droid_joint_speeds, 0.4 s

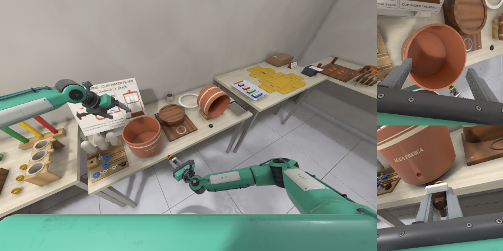R joints 44 23 -106 100 -49 -49 116, 475 91 71, 72 65 -25, 61 -76 -20, 21. L joints 97 72 -102 109 91 -54 49, 607 357 334, 39 -31 -87, 13 -91 38, 95. Torso joints 700. Base. Head 0 48. Camera 134 2 769, 67 0 -75, 0 -100 0

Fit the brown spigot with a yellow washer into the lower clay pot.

[-0.21, -0.47, -0.02, -0.57, -0.67, -0.32, 0.05, 1.00, -0.39, 0.39, -0.17, 0.07, -0.63, 0.83, 0.40, 0.19, 0.004, 0.000, 0.000, 0.000, 0.00, 0.00]
